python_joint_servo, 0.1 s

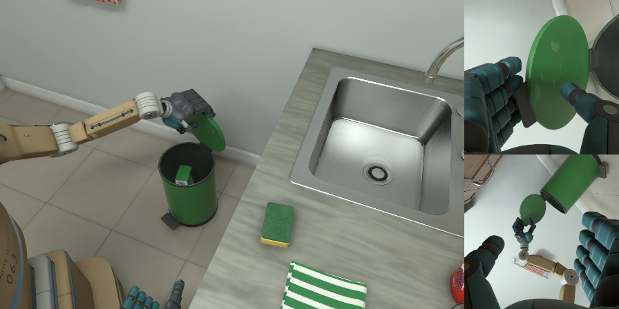R joints -13 22 118 94 -53 149, 416 -128 514, 51 82 -24, -72 26 -64, 118, tips 0 -74 181, 43 70 184, 14 70 184, -14 70 184, -43 70 184. L joints 33 40 96 15 -70 28, 740 466 581, 70 27 -66, -65 -13 -75, 56, tips 0 42 180, 43 -39 183, 14 -39 183, -14 -39 183, -43 -39 183. Torso joints 174. Camera 477 -531 1550, 24 60 -76, 93 -38 0
right.servo_j([-0.226, 0.383, 2.066, 1.635, -0.920, 2.602])
right.gripper.move(0.118)
right.move_thumb(0.000, -0.074, 0.181)
right.move_index(0.043, 0.070, 0.184)
right.move_middle(0.014, 0.070, 0.184)
right.move_ring(-0.014, 0.070, 0.184)
right.move_little(-0.043, 0.070, 0.184)
left.servo_j([0.569, 0.698, 1.669, 0.256, -1.218, 0.485])
left.gripper.move(0.056)
left.move_thumb(0.000, 0.042, 0.180)
left.move_index(0.043, -0.039, 0.183)
left.move_middle(0.014, -0.039, 0.183)
left.move_ring(-0.014, -0.039, 0.183)
left.move_little(-0.043, -0.039, 0.183)
torso.move(0.174)

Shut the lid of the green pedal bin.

right.servo_j([-0.225, 0.382, 2.065, 1.633, -0.920, 2.603])
right.gripper.move(0.119)
right.move_thumb(0.000, -0.073, 0.181)
right.move_index(0.043, 0.071, 0.184)
right.move_middle(0.014, 0.071, 0.184)
right.move_ring(-0.014, 0.071, 0.184)
right.move_little(-0.043, 0.071, 0.184)
left.servo_j([0.426, 0.681, 1.833, 0.201, -1.189, 0.519])
left.move_thumb(0.000, 0.043, 0.180)
left.move_index(0.043, -0.040, 0.183)
left.move_middle(0.014, -0.040, 0.183)
left.move_ring(-0.014, -0.040, 0.183)
left.move_little(-0.043, -0.040, 0.183)
